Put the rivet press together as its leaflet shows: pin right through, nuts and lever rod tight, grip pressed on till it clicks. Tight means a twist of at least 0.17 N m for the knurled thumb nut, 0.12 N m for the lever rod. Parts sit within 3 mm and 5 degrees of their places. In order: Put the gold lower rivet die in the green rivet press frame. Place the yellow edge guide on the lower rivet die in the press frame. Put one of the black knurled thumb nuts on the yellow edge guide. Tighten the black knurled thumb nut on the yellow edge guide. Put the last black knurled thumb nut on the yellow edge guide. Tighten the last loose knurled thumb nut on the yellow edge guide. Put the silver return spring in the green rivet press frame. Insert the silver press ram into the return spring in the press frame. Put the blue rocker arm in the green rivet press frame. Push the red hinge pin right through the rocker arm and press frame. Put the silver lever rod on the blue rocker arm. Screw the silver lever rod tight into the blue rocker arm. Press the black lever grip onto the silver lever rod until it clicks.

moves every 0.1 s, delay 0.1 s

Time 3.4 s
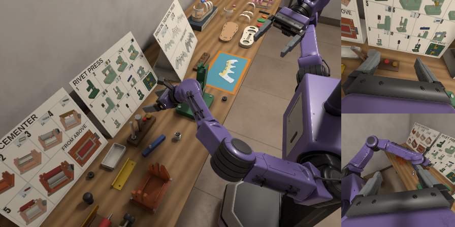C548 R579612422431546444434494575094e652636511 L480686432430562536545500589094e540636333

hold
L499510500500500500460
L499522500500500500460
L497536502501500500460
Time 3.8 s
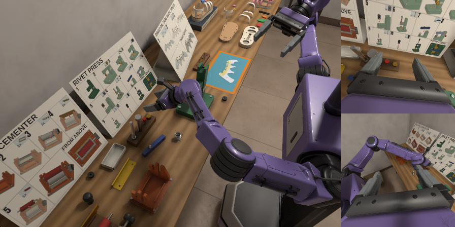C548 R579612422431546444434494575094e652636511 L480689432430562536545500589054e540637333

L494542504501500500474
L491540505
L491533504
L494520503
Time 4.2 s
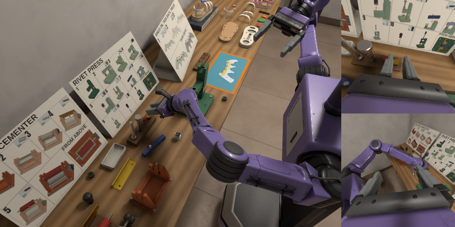C548 R579612422431546444435494575094e652635511 L478703434430561536545499589028e538644336

hold
hold
L500500500
hold
L499501500
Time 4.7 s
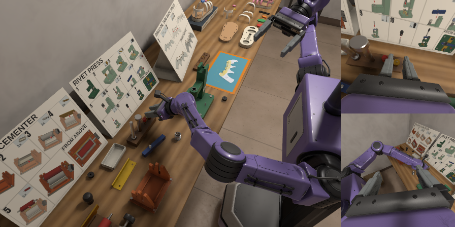C548 R579612422431546444434494575094e652636511 L477705434430561536545499589028e538646337

L497507501
L495514503
L493519504500501500500
L493519504
L495513502
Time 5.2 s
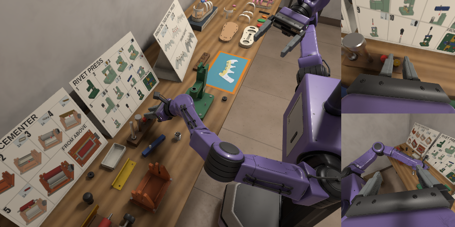C548 R579612422431546444435494575094e652636511 L475710435430561536546499589028e537650339

hold
hold
L500500500500500500482
hold
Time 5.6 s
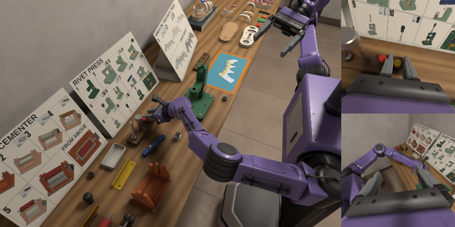C548 R579612422431546444434494575094e652636511 L474712436430561537546499589028e537651340

hold
hold
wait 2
L500487500
L501474498
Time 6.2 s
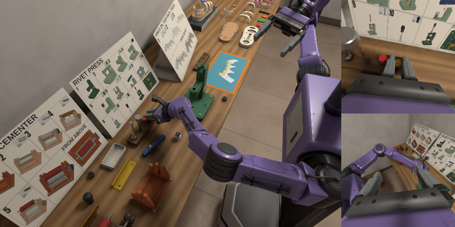C548 R579612422431546444434494575094e652636511 L474712436430561537546499589021e537651340

L506461491500501500500
L514457483500502500500
L527463476500504500500
L540474475499505500500
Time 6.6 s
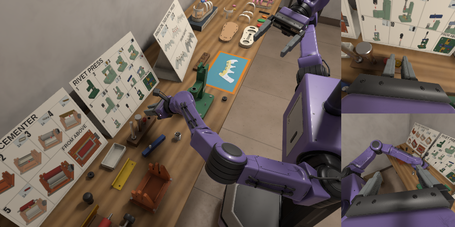C548 R579612422431546444434494575094e652636511 L478698431431561538548499588021e538642332

L552487482499506500500
L559495493499506500500
L563501502500506500500
L564504508500506499500
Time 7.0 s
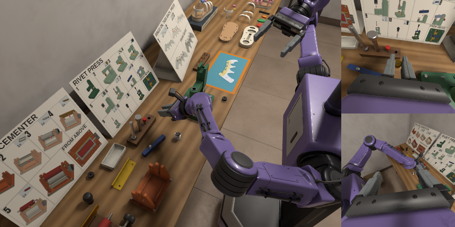C548 R579612422431546444434494575094e652636511 L497695427433561543554500584021e540636324

L564505510500507499500
L563506512500507499500
L561508516500507500500
L558512523500506500500
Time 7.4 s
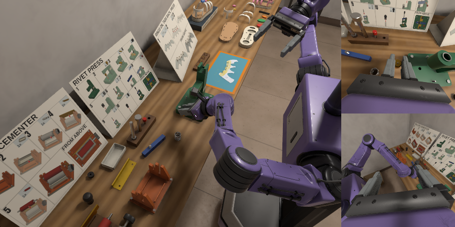C548 R579612422431546444434494575094e652636511 L519697431437561548561500579021e541633327

L545516533500506500500
L530520541500506500500
L510520542
L495518537500503500500
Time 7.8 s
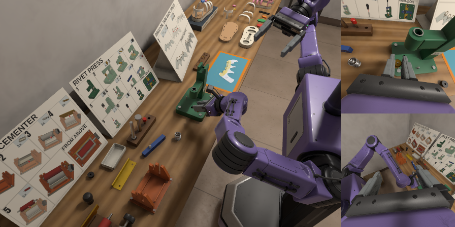C548 R579612422431546444435494575094e651635511 L531703443440562552566500575021e542636341

L484514530
L481511523
L485506514
L491503506
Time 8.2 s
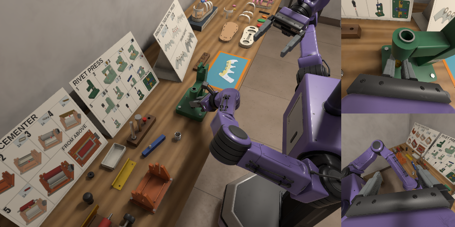C548 R579612422431546444435494575094e651635511 L526707452441562552567500575021e541641348

hold
hold
hold
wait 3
L500501500
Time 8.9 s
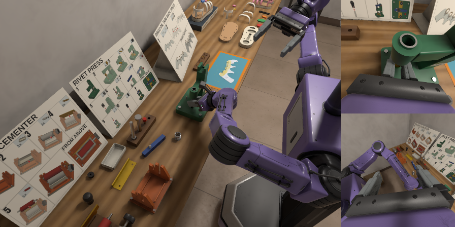C548 R579612422431546444434494575094e652636511 L525707452441561553567500575021e541641348

L500502500
L500504500
L500505500
L500506500
L500506500
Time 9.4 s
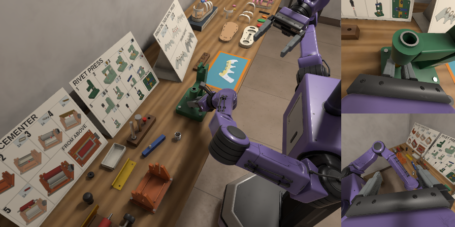C548 R579612422431546444434494575094e652636511 L525709453441561553567500575021e541642348

L500507500
L500506500
L500504499
hold
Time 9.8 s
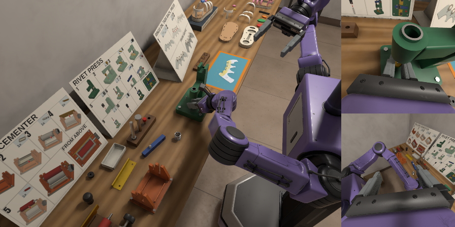C548 R579612422431546444434494575094e652636511 L525711453441561552567500575021e541643349

hold
L500500500
hold
L500500500500500500515
L500500500500500500511
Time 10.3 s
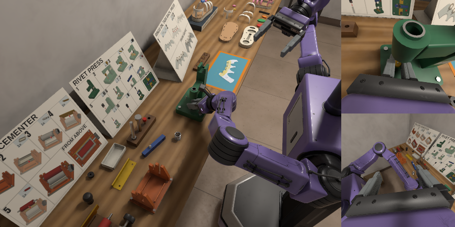C548 R579612422431546444434494575094e652636511 L525711453441561553567500575029e541644349

hold
hold
L501499499
L507493494
L515485487
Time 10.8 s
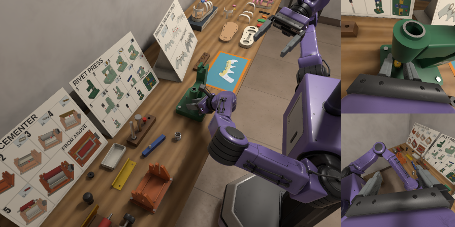C548 R579612422431546444434494575094e652636511 L525711452441562552567500575032e541643348

L525476479
L533472474
L544477473e509471488
L551485475
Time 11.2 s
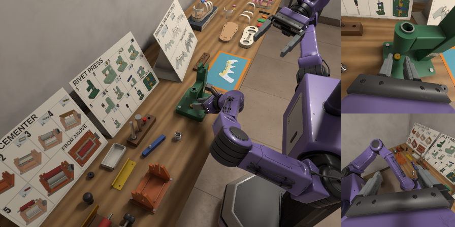C548 R579612422431546444434494575094e652636511 L534703445441561553567500574032e542635343

L551493480
L543497485
L527500491
hold
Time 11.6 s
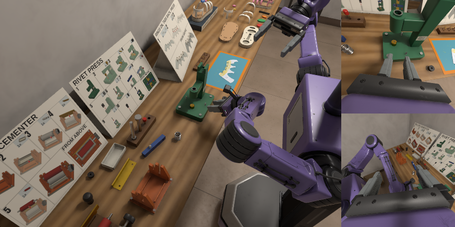C548 R579612422431546444434494575094e651636511 L550700439441561553567500574032e545629344

hold
L501500500
hold
hold
hold
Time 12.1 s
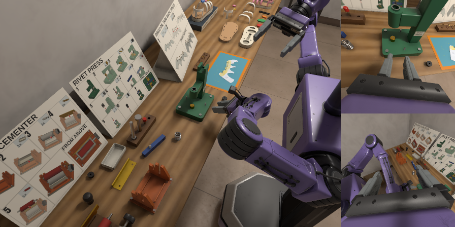C548 R579612422431546444434494575094e651636511 L552701438441561553567500575032e546629345

B501500496
B503500485
B505500468
B507500452
R501500502 L501500502 B510499439
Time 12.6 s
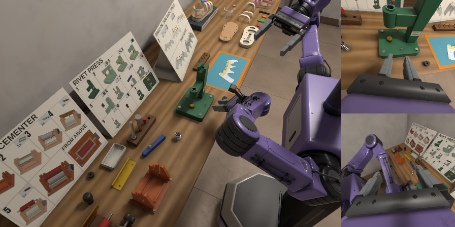C548 R580612426428546448439494579094e660636511 L554701444444561556571500570032e541629353

L501500501500501500500 B512499431
B512499428
L500500500 B511499430
B510499435
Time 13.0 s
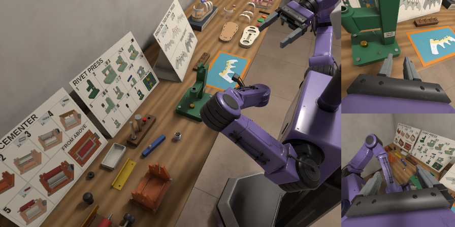C548 R586612440419546463456494590094e682636507 L564701462457562566584500554032e534629376

B509499445
B507500459
B504500476
L499500499
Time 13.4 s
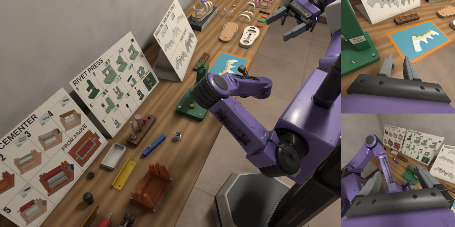C548 R593612449415546476469494595094e695636502 L574701474467562572591500542032e531629391

L499500498500499500500
hold
R499500499
hold
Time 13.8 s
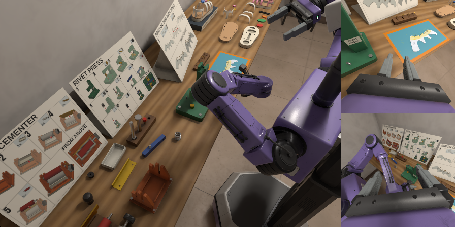C548 R593612449415546476470494595094e695636502 L574701474467562572591500542032e531629391

hold
hold
hold
hold
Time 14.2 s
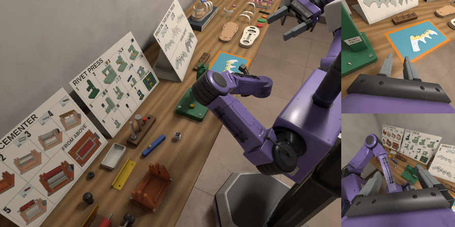C548 R593612449415546476470494595094e695636502 L574701474467562572591500542032e531629391

L491497492498502499488
L481494482497504499500
L468490470494506498500
L460488463493507498500
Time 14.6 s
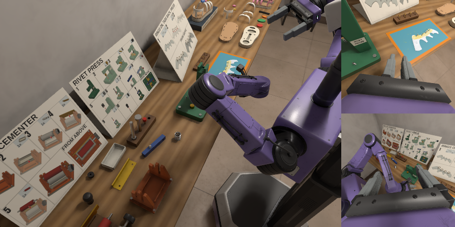C548 R593612449415546476470494595094e695636502 L569699469470564571592501538020e526629383

L456487459492508498500
L455487457491509498500
L454487457491509497500
L454486457491509497500
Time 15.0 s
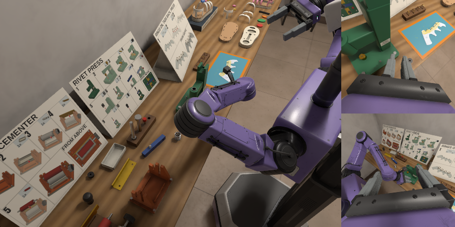C548 R593612449415546476470494595094e695636502 L554695455479572566596502529020e516631355

L454487457491509497500
L455488456491509498500
L454490456491509498500
L453492456491509498500
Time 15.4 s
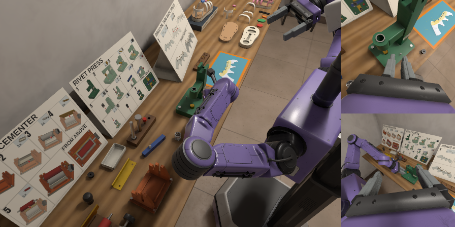C548 R593612449415546476470494595094e695636502 L538690440488579561598501518020e516638328

L453495456491509498500
L452497455490509499500
L452499455490509500500
L452500455490509500500
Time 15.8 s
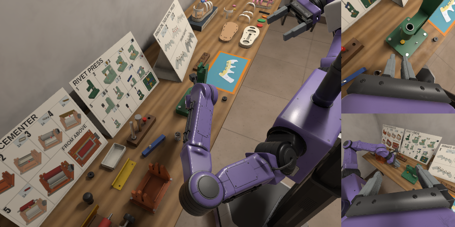C548 R593612449415546476470494595094e695636502 L521689425495584553600501507020e521648312

L452502454490509500500
L451502454490509500500
L451502454490509500500
L451503454490509500500
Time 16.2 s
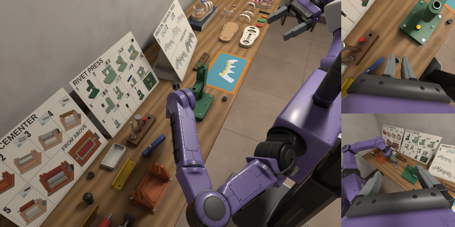C548 R593612449415546476470494595094e695636502 L505689409500590544600502496020e524655305

L451504454490509500500
L451507454490509501500
L451509454490509501500
L451511455490509502500
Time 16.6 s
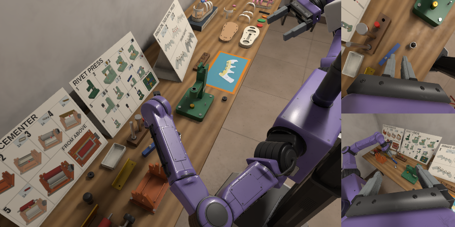C548 R593612449415546476470494595094e695636502 L488691394504594535599501485020e526658303

L451513455490509502500
L451515455490509503500
L452516455490508503500
L452516455490508503500
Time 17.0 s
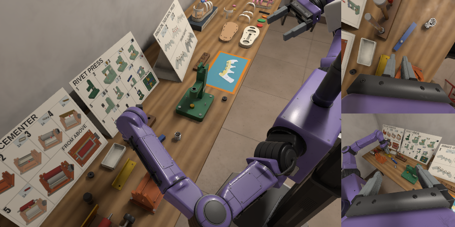C548 R593612449415546476470494595094e695636502 L471696379505597524597501474020e525656305

L452516455490509503500
L452517456491509503500
L455520459491508503500
L461524464492507503500
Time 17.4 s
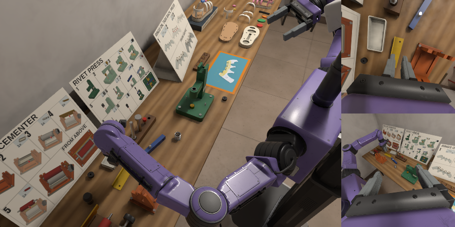C548 R593612449415546476470494595094e695636502 L455702364504599514593501464020e522653309

L473528476
L485530487
L494522495
hold
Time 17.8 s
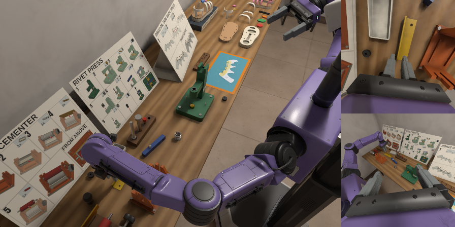C548 R593612449415546476470494595094e695636502 L448712358503600509592500460020e520653312

hold
hold
L500507501499501501500
L500514501
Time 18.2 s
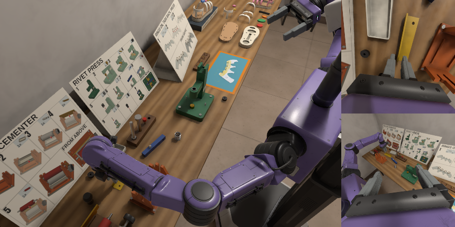C548 R593612449415546476470494595094e695635502 L448713358503600509592501460020e520653312

L500519501
L500518501
L500512501
hold
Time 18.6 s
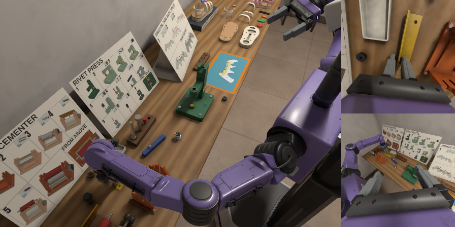C548 R593612449415546476470494595094e695636502 L448719358503600508591501460020e519654313

hold
L500500500500500501480
hold
hold
